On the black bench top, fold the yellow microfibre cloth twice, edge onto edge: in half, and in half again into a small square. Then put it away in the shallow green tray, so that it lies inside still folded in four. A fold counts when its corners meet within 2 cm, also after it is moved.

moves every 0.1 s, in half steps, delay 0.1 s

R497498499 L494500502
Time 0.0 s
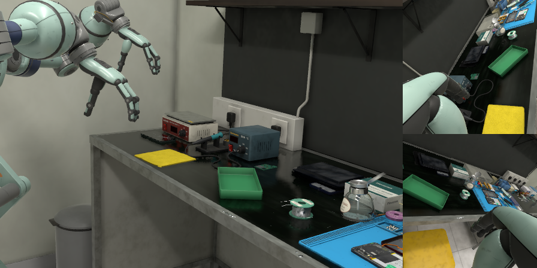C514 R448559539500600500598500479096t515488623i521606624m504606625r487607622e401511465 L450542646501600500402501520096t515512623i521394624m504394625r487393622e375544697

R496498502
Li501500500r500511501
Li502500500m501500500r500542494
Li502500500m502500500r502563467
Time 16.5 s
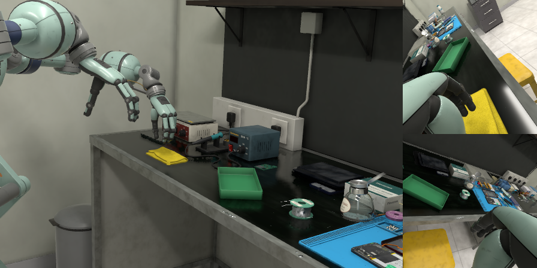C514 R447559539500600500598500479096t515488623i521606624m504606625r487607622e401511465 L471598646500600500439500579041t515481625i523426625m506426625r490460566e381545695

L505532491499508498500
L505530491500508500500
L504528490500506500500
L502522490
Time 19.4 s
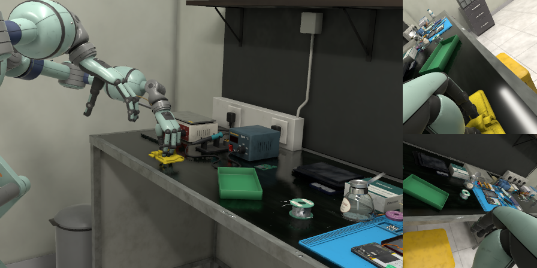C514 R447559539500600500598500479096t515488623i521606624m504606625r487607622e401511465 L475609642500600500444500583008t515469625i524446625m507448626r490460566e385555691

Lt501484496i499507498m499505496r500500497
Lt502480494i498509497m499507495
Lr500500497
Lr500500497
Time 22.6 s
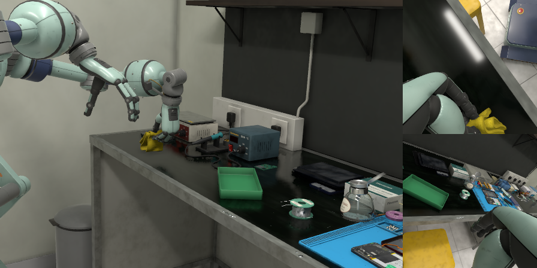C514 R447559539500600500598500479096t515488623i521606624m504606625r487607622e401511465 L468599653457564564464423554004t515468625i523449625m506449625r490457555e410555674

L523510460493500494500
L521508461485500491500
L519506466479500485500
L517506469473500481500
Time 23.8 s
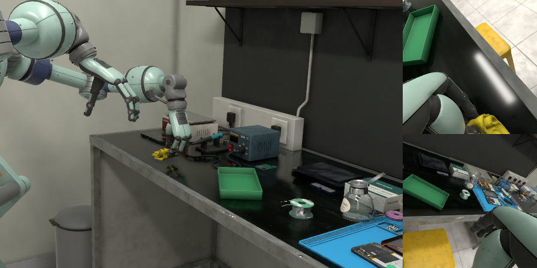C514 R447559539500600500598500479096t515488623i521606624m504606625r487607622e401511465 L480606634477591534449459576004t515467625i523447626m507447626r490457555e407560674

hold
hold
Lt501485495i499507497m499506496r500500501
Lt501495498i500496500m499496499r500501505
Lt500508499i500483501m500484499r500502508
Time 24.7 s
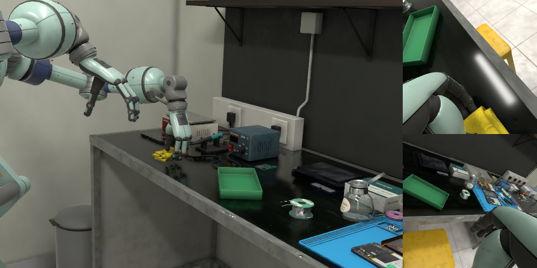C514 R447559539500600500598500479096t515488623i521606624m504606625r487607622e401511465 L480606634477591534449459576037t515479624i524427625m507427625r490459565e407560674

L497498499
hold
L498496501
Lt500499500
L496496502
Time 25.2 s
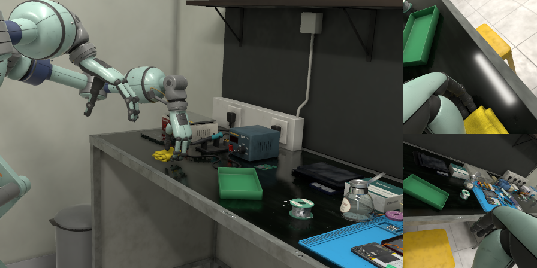C514 R447559539500600500598500479096t515488623i521606624m504606625r487607622e401511465 L480606634477591534449459576037t515479624i524427626m507428625r490460566e407560674

L497496499
L498494496
L501492493499500498500
L503486492
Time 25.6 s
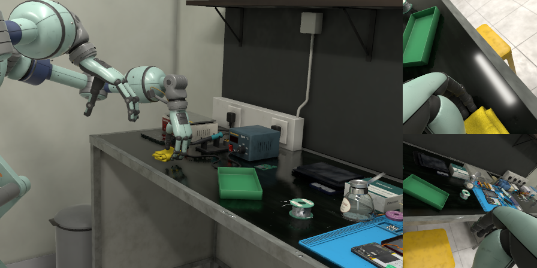C514 R447559539500600500598500479096t515488623i521606624m504606625r487607622e401511465 L480605634477591534449459576036t515479624i524427626m507428625r490460566e408560674

L503478492497500497500
L500474496493500494500
L497474499491500495500
L495480504494500496500
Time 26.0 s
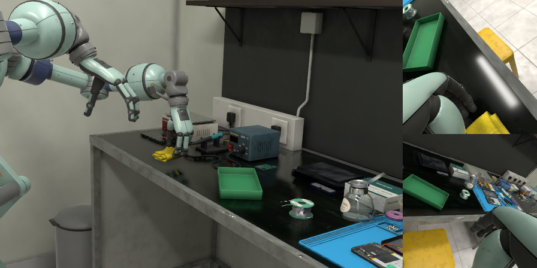C514 R448559539500600500598500479096t515488623i521606624m504606625r487607622e401511465 L482601632480593531448463577036t515478624i524427626m507428625r490460566e407559674

L495486504495500498500
hold
hold
hold
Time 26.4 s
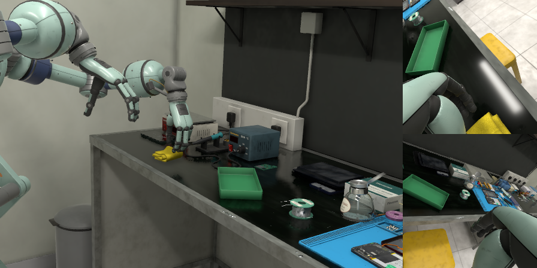C514 R447559539500600500598500479096t515488623i521606624m504606625r487607622e401511465 L481599632481594528448466578036t515478624i524427626m507428625r490460566e407559675

L493498505497498497500t500497500i500504500m500503500
L489498511492496492500t500496500i500506500m500505500
L485500521486494488500t500496500m500505500
L482502529479492485500t500499500i500501500m500501500
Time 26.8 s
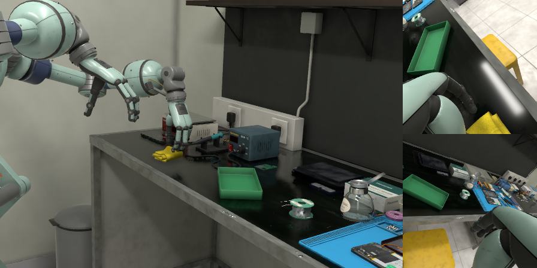C514 R448559539499600500598500479096t515488623i521606624m504606625r487607622e401511465 L480599633484596525446471579029t516476624i524432626m507431625r490460566e402558679

L480504534475492482500t500491498i499505498m500505498r500500499
L479504537473490481500t499500500i500501500m500501500r500500501
L478506535475490480500t500499500i500501500m500501500r500500501
L481508532478492483500t501489498i499506499m499505499r500500499
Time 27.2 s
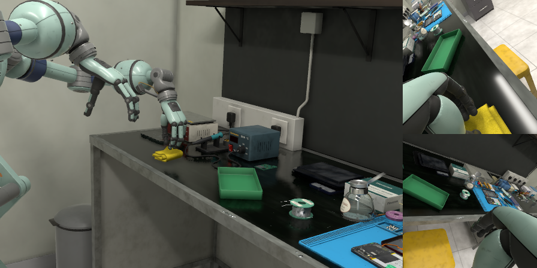C514 R448559539500600500598500479096t515488623i521606624m504606625r487607622e401511465 L477600640495600506438492578022t515471624i524435625m507435625r490460566e388554690

L484512524484494487500t500501500i500499500m500499500r501500500
L489516515488496492500t500503501m500498501r500500501
L492522508r500500501
L495524504
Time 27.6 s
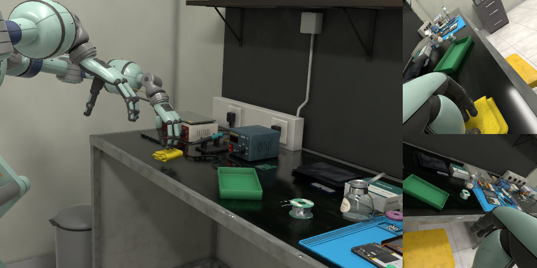C514 R447559539500600500598500479096t515488623i521606624m504606625r487607622e401511465 L476603643503600496436505576022t515471624i523434625m506434625r490460566e382550694

L494524502
L496520502
L496514502
L494510502
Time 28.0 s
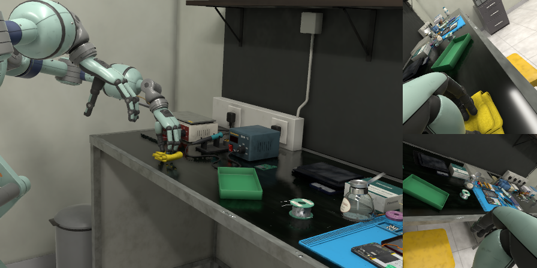C514 R447559539500600500598500479096t515488623i521606624m504606625r487607622e401511465 L476608643503600496436506576023t515472624i524434625m506434625r490460566e382552693

L494508502
Lt499501500
Li500499501
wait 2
Lt500499500i500501500m500501500
Lt500496500i500505500m500504500
hold
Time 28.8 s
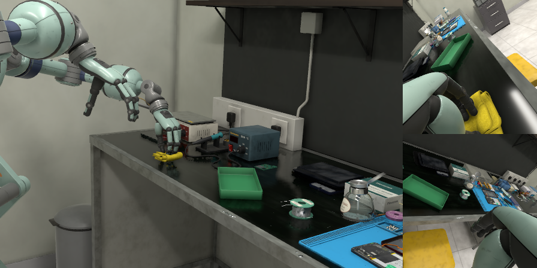C514 R447559539500600500598500479096t515488623i521606624m504606625r487607622e401511465 L476608643504600495436506576022t515472624i523435625m506435625r490460566e382552693

Lt500496500i500505500m500504500
Lt500496500i500506499m500504500
Lt500496500m500504500
Lt500495500i500504500m500504500
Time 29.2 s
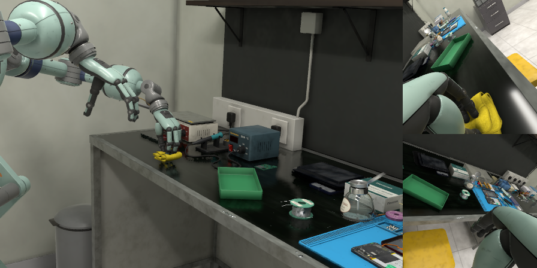C514 R447559539500600500598500479096t515488623i521606624m504606625r487607622e401511465 L476608643504600495436506576014t515469625i524441625m506439625r490460566e382552693

Lt500494500i500503500m500504500
Lt500496499i500502500m500501500
Lt501489497i499506498m500505498r500500498
Lt502484495i498509497m499508497r500500497
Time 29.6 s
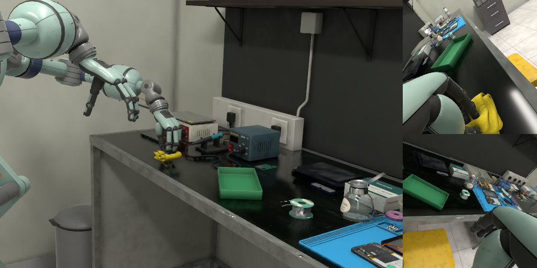C514 R447559539500600500598500479096t515488623i521606624m504606625r487607622e401511465 L476608643504600495436506576011t515467625i524442626m507441625r490460566e382552693

Lt502483495r500500497
Lr500500497
Lt502485495m500507497r500500497
Lt502485495i499508497r500500497
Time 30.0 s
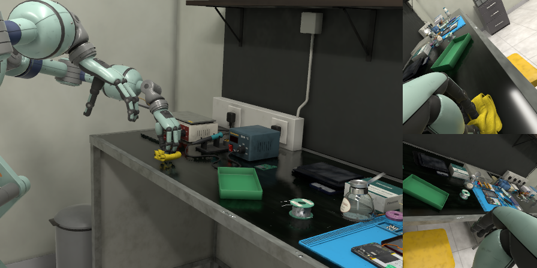C514 R447559539500600500598500479096t515488623i521606624m504606625r487607622e401511465 L476608643504600495436506576007t514464625i523444625m506442625r490460562e382552693

Lr500500497
Lr500499497
L494502502r500499497
L494496502
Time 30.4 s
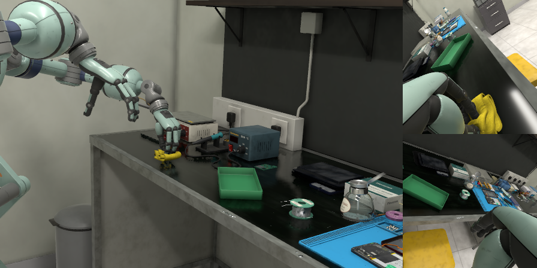C514 R447559539500600500598500479096t515488623i521606624m504606625r487607622e401511465 L476608643504600496436506576006t514464624i524444625m507442625r490459558e382552693

L496484500r500499498
L497472499
L497466499r500499499
L498468501
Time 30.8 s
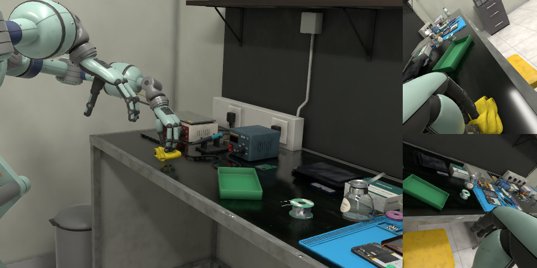C514 R448559539500600500598500479096t515488623i521606624m504606625r487607622e401511465 L476603642503600496436505576005t514464624i524444625m507443625r490458556e382551693

L498474501
L498482501
hold
hold
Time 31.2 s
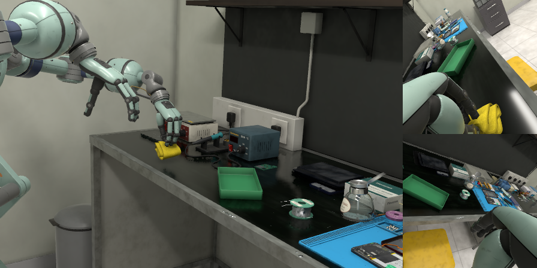C514 R448559539500600500598500479096t515488623i521606624m504606625r487607622e401511465 L476599642503600496436505576005t514464624i524444625m507443625r490457556e383550693

hold
L498504501503500503500
L499510498507500506500
L501518493513500510500
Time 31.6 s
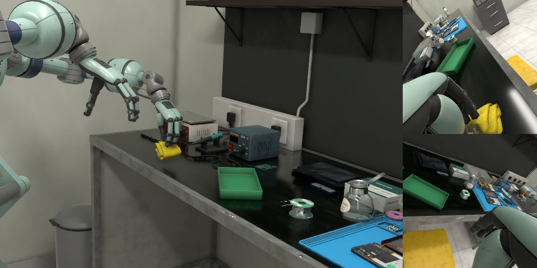C514 R447559539500600500598500479096t515488623i521606624m504606625r487607622e401511465 L477600642501600498436502576005t514464624i524444625m507443625r490457556e384552692

L503526492516500513500
L503526492513500510500
L502522495509500505500
L499518498
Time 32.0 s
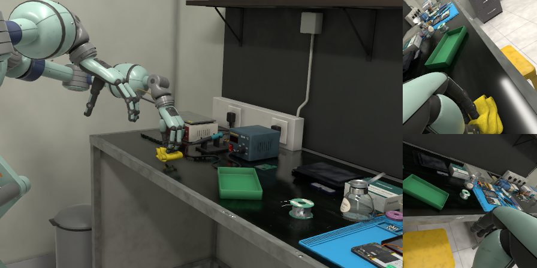C514 R448559539500600500598500479096t515488623i521606624m504606625r487607622e401511465 L478606641494600507436490576005t514464624i524445625m507444625r490457556e390557688

L497510499
L497506499
Lm499506498
hold
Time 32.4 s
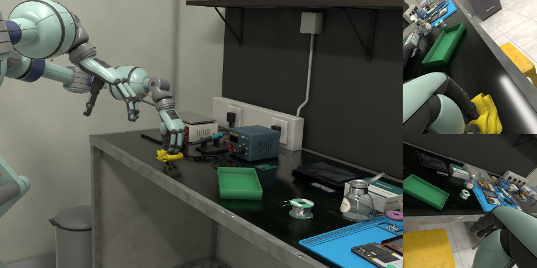C514 R447559539500600500598500479096t515488623i521606624m504606625r487607622e401511465 L478607640494600508436490576005t514464624i524445625m506444624r490457556e390558688

hold
Lt502487495i499504498m500504498r500500501
Lt502498498i500496500m500495500r500501504
Lt501510500i500486501m500486501r500501505
Lt501514501i500484501m500484501r500501505
Lt500515501i500485501m500486501r500501506
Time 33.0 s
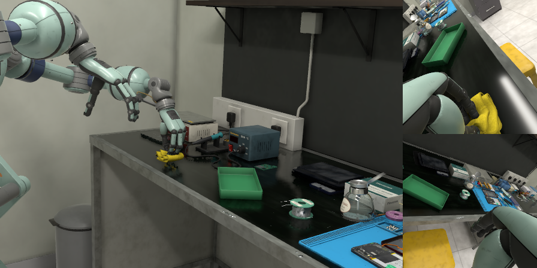C514 R447559539500600500598500479096t515488623i521606624m504606625r487607622e401511465 L478607640494600508436490576017t515469624i523438625m506437625r490458560e390558688

Lt500508500i500488500m500489501r500501505
Lt500502500m500492501
Li500494500
hold
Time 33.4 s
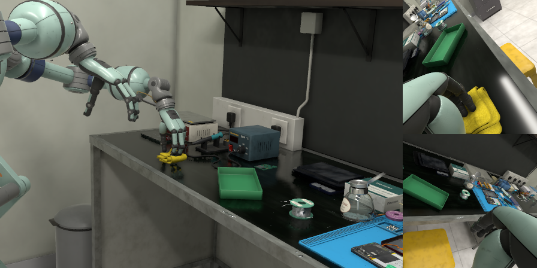C514 R447559539500600500598500479096t515488623i521606624m504606625r487607622e401511465 L478607640494600508436490576039t515479625i523425625m506425625r490460566e390558688

L494502502501498502500i500498500
Li500499500m500499500
Li501500500m500500501
L496500502i501501501m500501501
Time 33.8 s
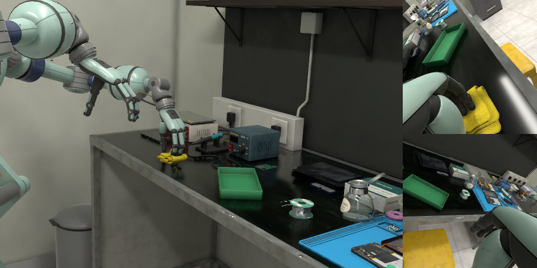C514 R447559539500600500598500479096t515488623i521606624m504606625r487607622e401511465 L478607640494599508435490576040t515479625i523424625m506424625r490460566e390557688

L496496502i501502501m500501501
L498488501i500502500m500502500
L501478497503500503500i500502500
L510472487509500507500i500502500m500502500
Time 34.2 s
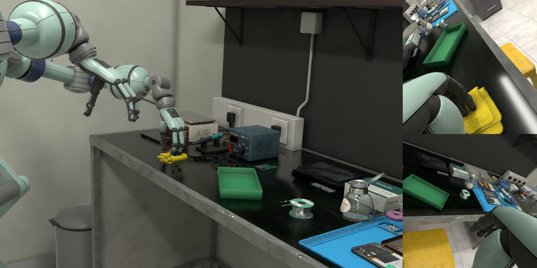C514 R447559539500600500598500479096t515488623i521606624m504606625r487607622e401511465 L478604640492599509436489576038t515479625i524426625m506426626r490460566e391557687

L520472475514500512500
L526474463517500515500m500501500
L531480459520502516500
L528488463519502514500
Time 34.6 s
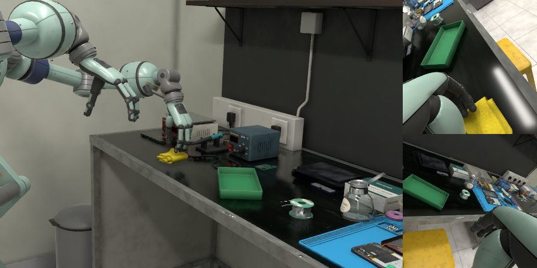C514 R448559539500600500598500479096t515488623i521606624m504606625r487607622e401511465 L484600634482596520438473574036t515479625i524428626m506427626r490460566e404560677

L521494472513500510500
L511498485
L500498496503500501500
hold
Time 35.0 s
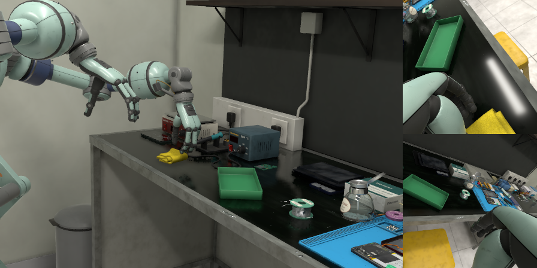C514 R447559539500600500598500479096t515488623i521606624m504606625r487607622e401511465 L487599630478594526439466572036t515479625i524428626m506427626r490460566e411560671

hold
hold
L497504499499498498500
L497510497497498497500
L497516497496496495500
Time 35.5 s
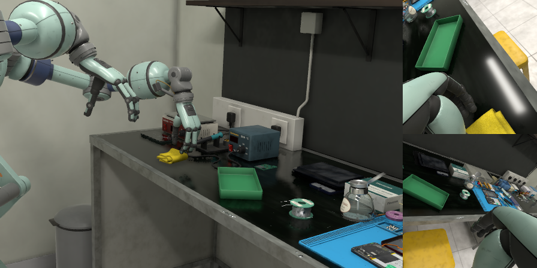C514 R448559539500600500598500479096t515488623i521606624m504606625r487607622e401511465 L487600629478594526439466571036t515479625i524428626m506427626r490460566e410560671

L496522495496496495500
L496526495496496495500
L497526497
L496522500497498499500
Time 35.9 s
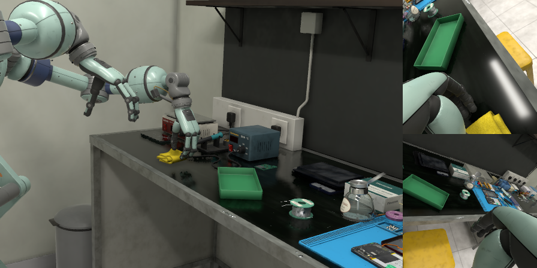C514 R447559539500600500598500479096t515488623i521606624m504606625r487607622e401511465 L487605628480595523436470571036t515479625i524428626m506427626r490460566e408563672

L497518499
L496512500
L496508500
hold
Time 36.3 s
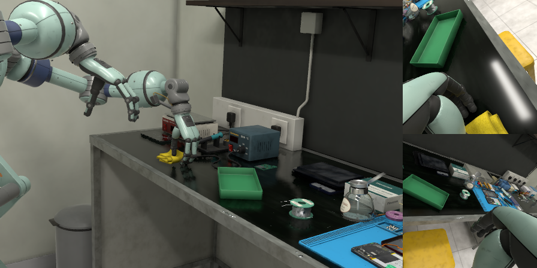C514 R447559539500600500598500479096t515488623i521606624m504606625r487607622e401511465 L487608628480596522436471571036t515479625i524428626m506427626r490460566e408564672

hold
Li500499500
hold
Lt500497500i500502500m500502500
L496502502t500494500i500505500m500506500
L497504503501500502500t500494500
L495502504504500505500t500494500i500505500m500506500
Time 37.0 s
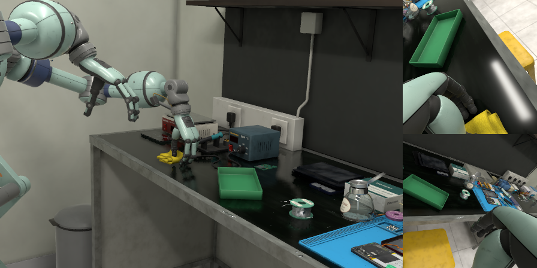C514 R447559539500600500598500479096t515488623i521606624m504606625r487607622e401511465 L487609628480596522436471571027t515475625i524433625m506432626r490460566e408564672

L493502505509500507500t500494499i500504500m500506499
L493500505513500510500t500494499i500504500m500506499
L492500506513500510500t500495500i500504500m500505500
L492498506511500511500i500504500m500504500
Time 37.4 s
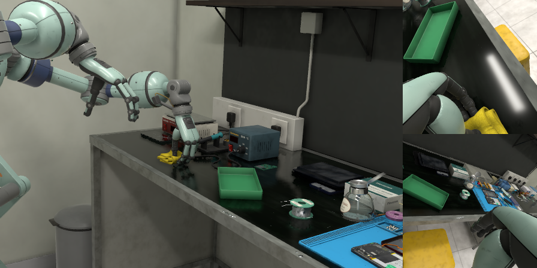C514 R447559539500600500598500479096t515488623i521606624m504606625r487607622e401511465 L486609629474592529438461568015t515469624i524438625m506439625r490460566e410563669

L492498506511500511500t500496500i500504500m500504500
L493498505509500507500t500494499i500504500m500504500
L495498504506500504500i500501500m500502500
Lt501489497i499504499m500504498r500500498
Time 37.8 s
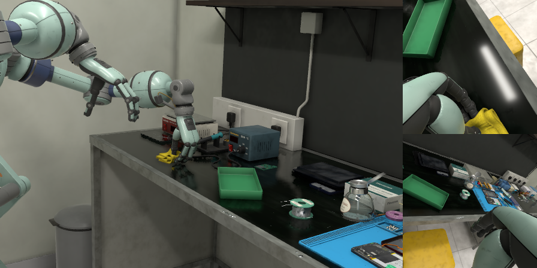C514 R447559539500600500598500479096t515488623i521606624m504606625r487607622e401511465 L485609630469589535440453565009t515466625i524442625m506443625r490460566e413563667

Lt501484495i499506498m500507497r500500497
hold
L496496500t501486495i499506498r500500497
L496492502t501486495r500500497
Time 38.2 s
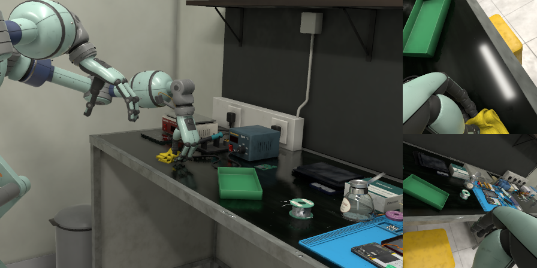C514 R447559539500600500598500479096t515488623i521606624m504606625r487607622e401511465 L485608630469588535441453565005t515463624i524443625m507444625r490460562e413563667

L494484502
L493474505r500500497
L492464508
L490460508494500496500r500499497
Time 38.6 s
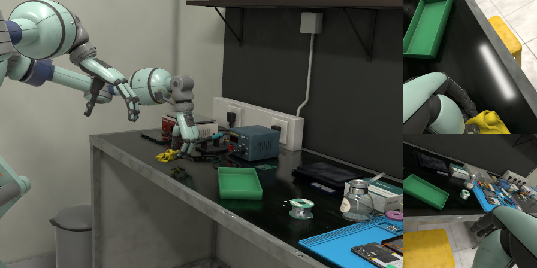C514 R448559539500600500598500479096t515488623i521606624m504606625r487607622e401511465 L484604631469588535441453565005t515463624i524443625m507444625r490459559e413561668

L489462509490500491500
L488468512483498485500
L488472512476498479500r500499499
L488474514473500477500
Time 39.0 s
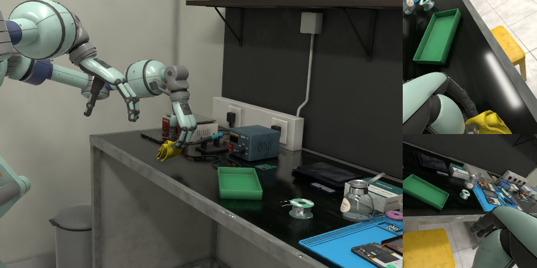C514 R448559539500600500598500479096t515488623i521606624m504606625r487607622e401511465 L483597633478594524436467570005t515463624i524443625m507444625r490458557e406559675

L486476514472500475500m499507497r499499499
L486476512470500475500
L486476512470500475500
L486478512473500477500r500499500
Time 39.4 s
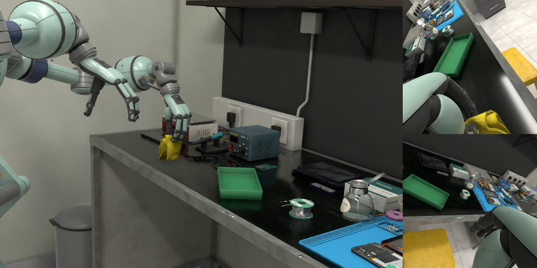C514 R447559539500600500598500479096t515488623i521606624m504606625r487607622e401511465 L481592634496600504433494574004t515462624i524443625m506443625r489457556e394557686

L486482514476498478500
L489486511480498484500
L492490508486500488500
L495494504
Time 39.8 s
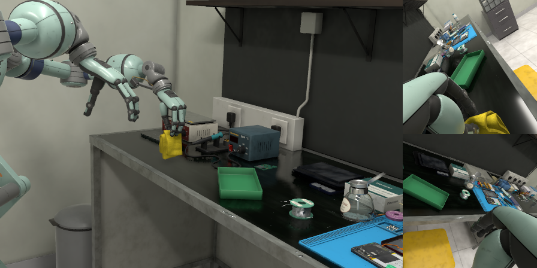C514 R447559539500600500598500479096t515488623i521606624m504606625r487607622e401511465 L480589636509599491433513573004t515462624i524443625m506443626r489456556e385552692

hold
hold
hold
hold
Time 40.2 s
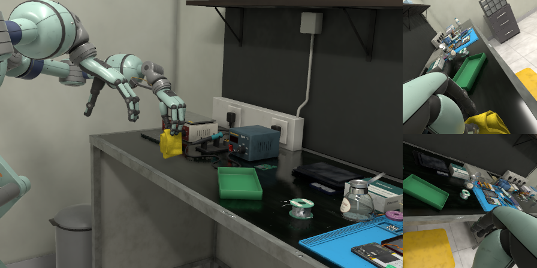C514 R448559539500600500598500479096t515488623i521606624m504606625r487607622e401511465 L480589636509599490434514574004t515462624i524443625m506443626r489456556e385552692

hold
hold
hold
hold
hold
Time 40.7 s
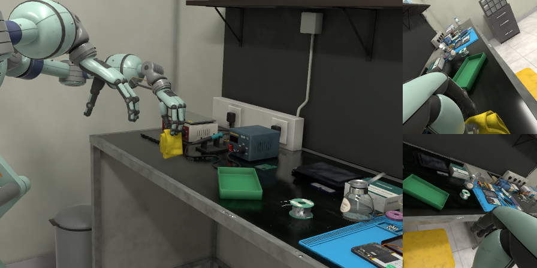C514 R447559539500600500598500479096t515488623i521606624m504606625r487607622e401511465 L480589636509599490434514574004t515462624i524443625m506443626r489456556e385552692

hold
hold
L494508502497498497500
L493518505496498495500
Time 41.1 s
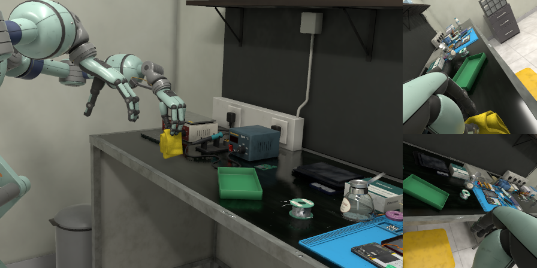C514 R448559539500600500598500479096t515488623i521606624m504606625r487607622e401511465 L480589635510599489433515573004t515462624i524443625m506443626r489456556e384552692

L489526509
L489526509500500500500
L492526506504500505500
L496526502510500509500
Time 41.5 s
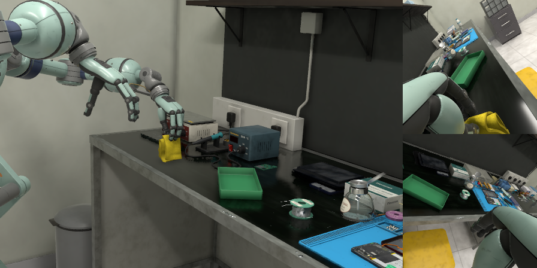C514 R447559539500600500598500479096t515488623i521606624m504606625r487607622e401511465 L479595637509599489433514573004t515462624i524443625m506443626r489456556e383553693

L500524496514500512500
L503526492516500513500
L504528494516500513500
L501528497514500512500
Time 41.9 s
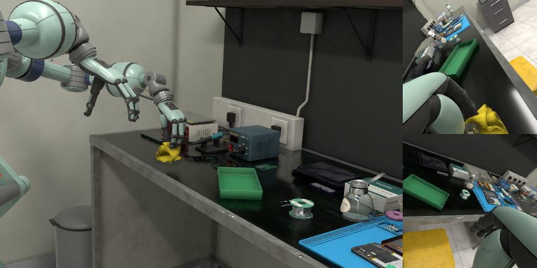C514 R448559539500600500598500479096t515488623i521606624m504606625r487607622e401511465 L480601636500600500433500574004t515462624i524443625m506443625r489456556e389558688

L499524498511500511500
L497518499509500507500
L497510499
hold
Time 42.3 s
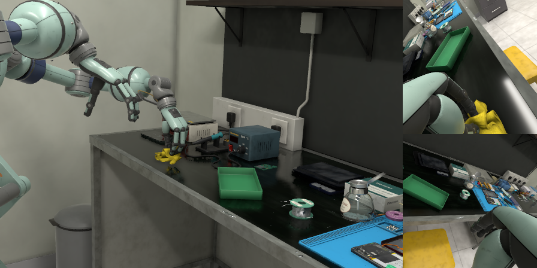C514 R448559539500600500598500479096t515488623i521606624m504606625r487607622e401511465 L480605635494600507433491574004t515462624i524443625m506444625r489456556e392561685

hold
hold
L496498502501500502500
L499494498504500505500
L504490494510500509500
